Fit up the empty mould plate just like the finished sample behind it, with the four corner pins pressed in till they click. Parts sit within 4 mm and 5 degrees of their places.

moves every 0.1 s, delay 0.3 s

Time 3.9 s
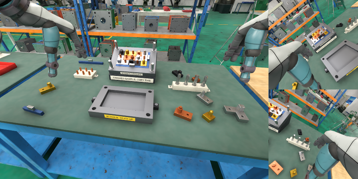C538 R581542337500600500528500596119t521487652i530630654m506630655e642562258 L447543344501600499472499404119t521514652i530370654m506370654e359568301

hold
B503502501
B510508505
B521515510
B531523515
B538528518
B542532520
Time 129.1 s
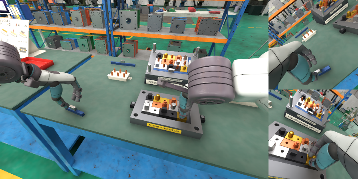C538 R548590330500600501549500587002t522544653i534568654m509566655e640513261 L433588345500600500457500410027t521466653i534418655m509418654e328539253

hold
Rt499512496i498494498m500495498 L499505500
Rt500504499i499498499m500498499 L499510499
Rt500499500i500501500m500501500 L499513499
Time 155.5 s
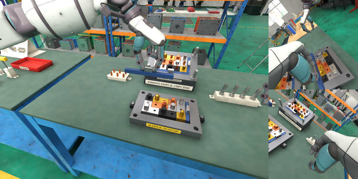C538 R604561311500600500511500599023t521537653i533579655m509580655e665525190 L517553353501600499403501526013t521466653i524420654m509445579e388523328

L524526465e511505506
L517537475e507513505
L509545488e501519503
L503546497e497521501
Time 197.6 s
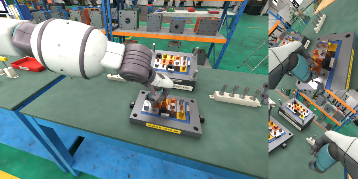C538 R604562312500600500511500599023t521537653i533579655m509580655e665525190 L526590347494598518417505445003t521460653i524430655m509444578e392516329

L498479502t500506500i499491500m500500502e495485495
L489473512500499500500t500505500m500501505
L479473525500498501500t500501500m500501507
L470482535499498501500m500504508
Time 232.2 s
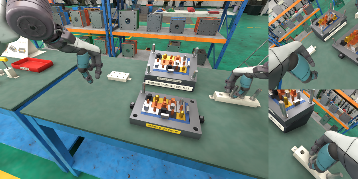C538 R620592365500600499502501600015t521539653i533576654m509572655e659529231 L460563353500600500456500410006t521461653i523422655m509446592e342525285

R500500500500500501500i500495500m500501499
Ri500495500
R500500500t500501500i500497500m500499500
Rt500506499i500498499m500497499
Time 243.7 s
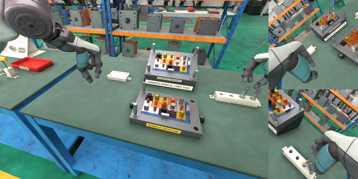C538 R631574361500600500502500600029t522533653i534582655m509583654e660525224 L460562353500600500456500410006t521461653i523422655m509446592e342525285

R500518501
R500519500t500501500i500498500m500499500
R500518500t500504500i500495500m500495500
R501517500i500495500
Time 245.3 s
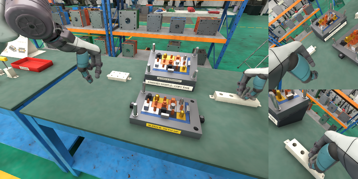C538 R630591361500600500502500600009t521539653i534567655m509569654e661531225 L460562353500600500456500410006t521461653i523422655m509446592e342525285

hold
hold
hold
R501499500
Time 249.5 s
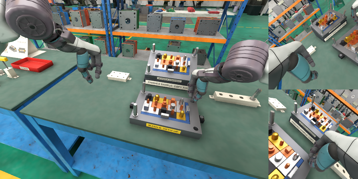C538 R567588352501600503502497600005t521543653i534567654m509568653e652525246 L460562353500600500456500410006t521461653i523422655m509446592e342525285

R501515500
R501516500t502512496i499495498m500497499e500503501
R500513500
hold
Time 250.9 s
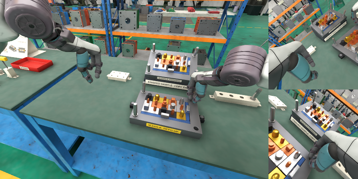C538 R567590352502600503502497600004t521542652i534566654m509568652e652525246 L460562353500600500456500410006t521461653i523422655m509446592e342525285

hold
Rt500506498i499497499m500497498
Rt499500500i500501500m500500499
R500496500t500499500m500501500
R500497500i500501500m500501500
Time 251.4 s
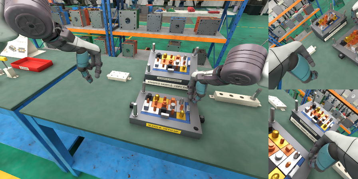C538 R567589352502600503502497600004t522543652i534566654m509568654e652525246 L460562353500600500456500410006t521461653i523422655m509446592e342525285

Rt500500499i500501500m500501500
Rt500500499m500502500
Rt500496500i500505500m500506500
R500499500t500492501i501513500m500511500
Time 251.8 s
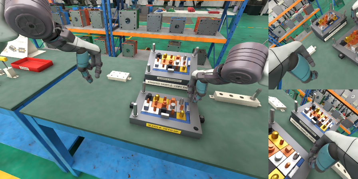C538 R567588352502600503502497600008t521540653i534569654m509570654e652525246 L460562353500600500456500410006t521461653i523422655m509446592e342525285

R500490500t500493501i499511500m500508500
R500481500t500497500i499507500e500489498
R500473500t500501500i499501500e499484498
R501468500t500500501i500502500m500503500
R508464500500498500500t500499500
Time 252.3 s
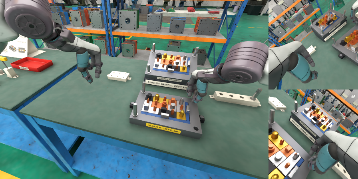C538 R567587352501600503502497600024t521534653i535579654m509579654e652524246 L460562353500600500456500410006t521461653i523422655m509446592e342525285

R519464501500496500500t500499500i500502500
R535474503499493500500m500501501e510495476
R548485504499491500500e513501470
R555495504499490501500e513508470
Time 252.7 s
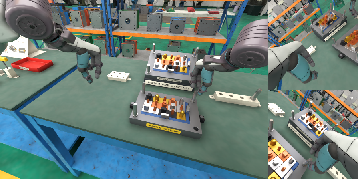C538 R568574352502600503501497600027t521534654i534581654m509582654e652519244 L460562353500600500456500410006t521461653i523422655m509446592e343525285

R556498505499489501500e511511474
R556502505499489500500e509509477
R555502505499489500500
R555499505499489500500
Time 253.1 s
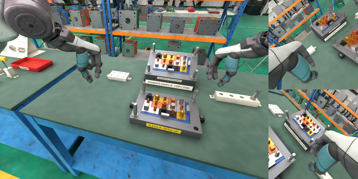C538 R586566353501600502488498599029t521533653i534582654m509583655e657519233 L460562353500600500456500410006t521461653i523422655m509446592e342525285

R555500504499489500500
R555501504499489500500e503506495
R554503505499489500500e501504498
R551509505499490500500
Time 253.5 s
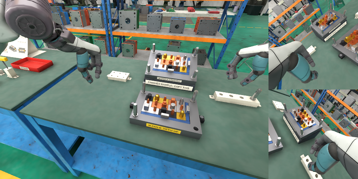C538 R610566356500600501471499596029t521533653i534582654m509583655e660523225 L460562353500600500456500410006t521461653i523422655m509446592e342525285

R544514504499492500500
R529519503500495499500
R514519501500497499500
R504512500
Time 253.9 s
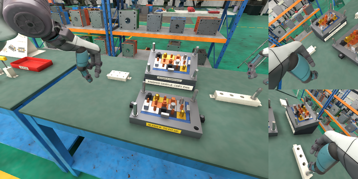C538 R633566357499600500456500590029t521533653i534582654m509583655e661525224 L460561353500600500456500410006t521461653i523422655m509446592e342525285

hold
hold
hold
R500506500
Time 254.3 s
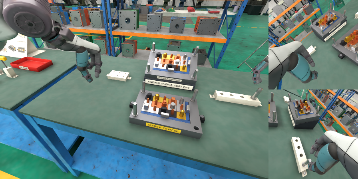C538 R641574358500600500451500587029t521533653i534582654m509583655e660529225 L460561353500600500456500410006t521461653i523422655m509446592e342525285

R499512501
R499516501e500502499
R500517501
R500518500
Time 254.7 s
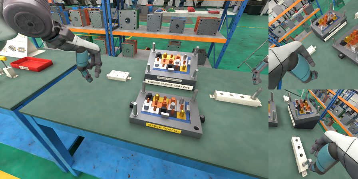C538 R641574358500600500451500587029t521533653i534582654m509583655e661529225 L460561353500600500456500410006t521461653i523422655m509446592e342525285

R500520499t500502500i500499500m500498500
R500518500t500505500i500496500m500494500
R500517500
R500513500t500504500i500496500m500494499
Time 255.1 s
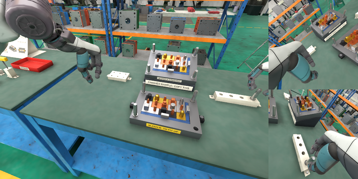C538 R641583359500600499451501587029t521533653i534582654m509583655e661532225 L460562353500600500456500410006t521461653i523422655m509446592e342525285

R500510500t500504500i500496500m500494499
R500506500t500504500i500496500m500495500
Rt500504500i500496500m500496500
Rt500499500i500495500m500496500
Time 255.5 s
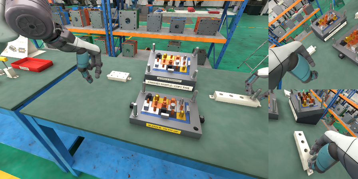C538 R641590358500600499451500587019t522538653i534578654m509577655e661535225 L460562353500600500456500410006t521461653i523422655m509446592e342525285

Ri500495500m500495500
Ri500495500m500498500
Ri500495500m500501500
Ri500495500
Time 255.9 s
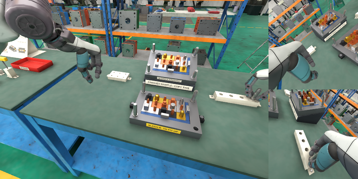C538 R641591358500600500451500587011t522541653i534573655m509571654e661536225 L460562353500600500456500410006t521461653i523422655m509446592e342525285

Rt500502500i500499500m500499500
Rt500506499i499499499m500496499
Rt500508498i499498498
Rm500496498
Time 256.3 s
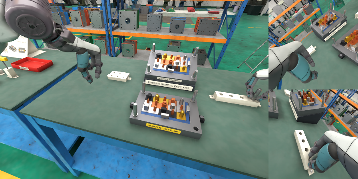C538 R641591359500600500451500587010t522539653i534568655m509571655e661536225 L460562353500600500456500410006t521461653i523422655m509446592e342525285

Rt501508498i499496499m499495498
Rt501509498i499496499
R500499500m499494498
R500493500i499495498m500493497
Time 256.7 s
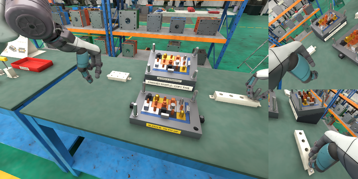C538 R641591359500600500451500587008t521541653i534568654m509570655e661536225 L460562353500600500456500410006t521461653i523422655m509446592e342525285

R500486500e500492499
R498478498t500510497
R493475496t501511497i499494498
R480475490t500510497i499495498m499496498
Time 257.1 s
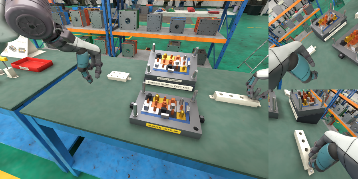C538 R641591358500600500451500587007t522542653i533568654m509569655e661535225 L460562353500600500456500410006t521461653i523422655m509446592e342525285

R467478483t501511497i499494498m499495498
R457485479t501512496m499494497e504493482
R452493476t501513496e503493485
R451498475i498493497m500494497e503496485
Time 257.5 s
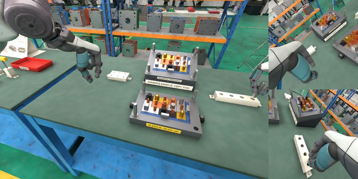C538 R637581356500600500451500587005t522542653i534568654m509567654e661531223 L460562353500600500456500410006t521461653i523422655m509446592e342525285

R451499476e502497489
R451501476e502498490
R451499476
R451500475
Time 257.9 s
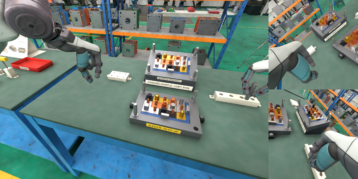C538 R618577346501600500452500587004t522543653i534568654m509567654e663529216 L460562353500600500456500410006t521461653i523422655m509446592e342525285

R451500475
R451500476
R451500476e499494505
R451500476e499493507
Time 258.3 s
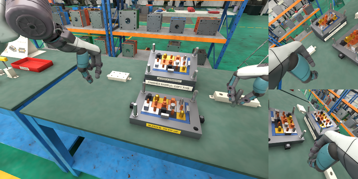C538 R596577336501600500452500588004t522543653i534568654m509567654e663529213 L460562353500600500456499410006t521461653i523422655m509446592e342525285

R451500476e497493512
R453504477
R458507479
R471513485
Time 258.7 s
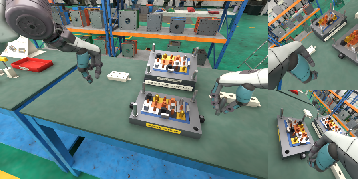C538 R575577325500600500452500588004t522543653i534568654m509567654e663526215 L460562353500600500456500410006t521461653i523422655m509446592e342525285

R485515492
R494510497500499501500
hold
hold
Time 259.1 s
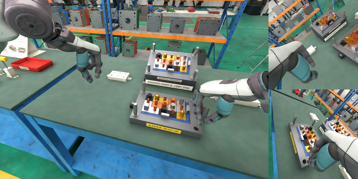C538 R558580316501600500452501588004t522543653i534568654m509567654e661526222 L460562353500600500456500410006t521461653i523422655m509446592e343525285

hold
R500501500501500501500
R501502499502501502500
R501502498503501502500
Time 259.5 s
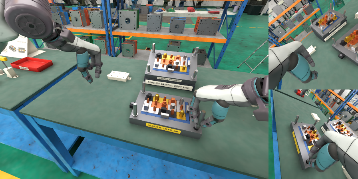C538 R556583315500600500451500587004t522543653i534568654m509567654e661527222 L460562353500600500456500410006t521461653i523422655m509446592e342525285

R500502498503500502500
R500503499502500501500
R500504500
R500504501
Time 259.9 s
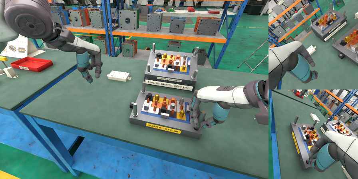C538 R557583315498600502452497588004t522543653i534568654m509567654e662528220 L460562353500600500456500410006t521461653i523422655m509446592e342525285

R500504500
R500508500
R500511500
R500512500e500502501
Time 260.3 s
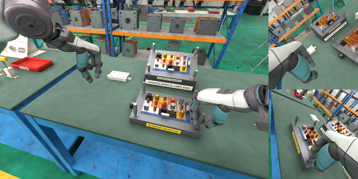C538 R557585315497600504452495587004t522543653i534568654m509567654e662530219 L460562353500600500456500410006t521461653i523422655m509446592e342525285

R500511500e501501499
R500511500
R500513500
R501515499
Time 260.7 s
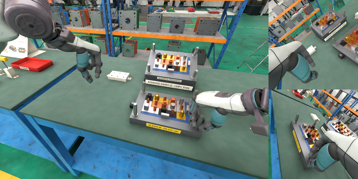C538 R556588315497600504452495587004t522543653i534567654m509567653e662531219 L460562353500600500456500410006t521461653i523422655m509446592e342525285

R500514500
R500514499
R501513499
hold
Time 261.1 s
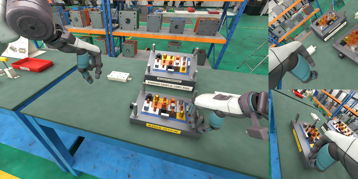C538 R557591316497600505452494587004t521542653i533567654m509566653e662532220 L460563353500600500456500410006t521461653i523422655m509446592e343525286

hold
R501509499
R501504499
R501499499
R500496499
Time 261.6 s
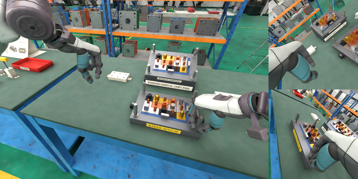C538 R557591316497600505452494587004t521542653i533567654m509566652e662532220 L461563353500600500456500410006t521461653i523422655m509446592e343525286

R500495500
hold
hold
Rt501507499i499496499m500497499
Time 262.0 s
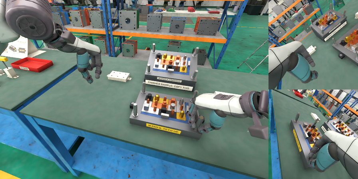C538 R557590315497600504452495587004t521542653i534568654m509567654e662532219 L460563353500600500456499410006t521461653i523422655m509446592e342525285

R500496500t500499500i500499500m500500499
Ri500501500m500501500
hold
Rt500500499i500501500m500501500
Rt500499500m500501500
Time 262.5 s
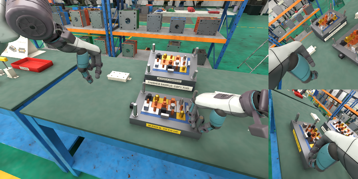C538 R557589315497600504452495587007t521541653i534569655m509567654e662532219 L460563353500600500456500410006t521461653i523422655m509446592e342525285

Rt500495500i500505500m500506500
R500498499t500493500i500512500m500513500
R500491499t500495500m500513500
R500482500t500498500i500506500m500507500e501490498
R500474500t500501501m500501501e499488500
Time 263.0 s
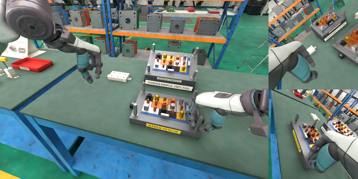C538 R557589315497600504452495587014t521538653i534572655m509571654e662532219 L460563353500600500456500410006t521461653i523422655m509446592e342525285

R500469500t500502501i500499500e500487499
R503464500500501500500e499485496
R508460500500503500500m500499500e500484493
R521461498499508500500
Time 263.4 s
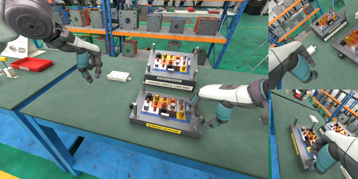C538 R557580315497600504452495587026t521534653i534581655m509581654e662528219 L460562353500600500456500410006t521461653i523422655m509446592e342525285

R535468497498513499500
R546479496498517499500
R551489497498519499500
R553496496498520499500e505504466
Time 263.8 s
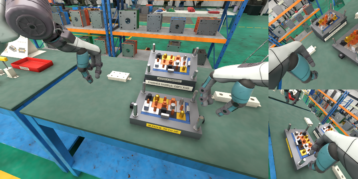C538 R563564314498600504459495591024t521536654i534580655m509580655e662522215 L460562353500600500456500410006t521461653i523422655m509446592e343525285

R553499496498520499500e503504469
R551500497498519499500e502505474
R547502497498517499500
R534506498499513499500
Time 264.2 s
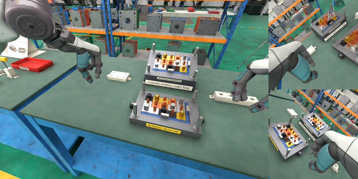C538 R585559313499600502486498599023t521536654i534580655m509580655e664523201 L460562353500600500456500410006t521461653i523422655m509446592e342525285

R520510499499508499500
R509508500
hold
hold
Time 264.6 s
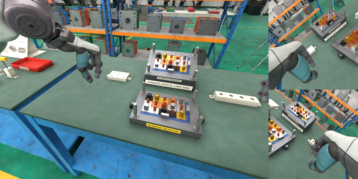C538 R602560312499600500508500600023t521536654i534580655m509580655e665525192 L460562353500600500456500410006t521461653i523422655m509446592e342525285

hold
hold
hold
hold
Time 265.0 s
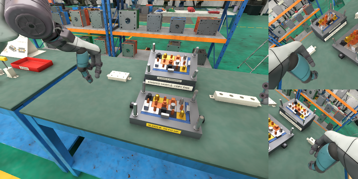C538 R603561312500600499510501600023t521536654i534580655m509580655e665526191 L460562353500600500456500410006t521461653i523422655m509446592e342525285

hold
hold
hold
hold
